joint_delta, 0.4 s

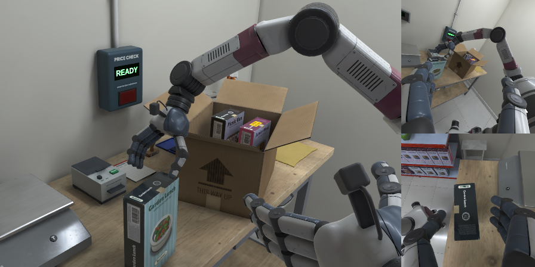R joints 132 18 -21 74 50 -61 -19, 635 -378 280, 36 50 -79, 82 -58 0, 86, tips 0 -53 145, 23 51 147, 0 51 147, -23 51 147. L joints 136 53 46 111 26 -46 13, 458 72 487, -1 -99 -11, -92 -3 39, 126, tips 0 76 145, 23 -74 147, 0 -74 147, -23 -74 147. Torso joints 338. Camera 651 402 708, -14 -91 -40, -99 13 7

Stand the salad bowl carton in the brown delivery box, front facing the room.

R476506526527514546467490t500505500i500495500m500495500r500496500 L499499500498501500500500
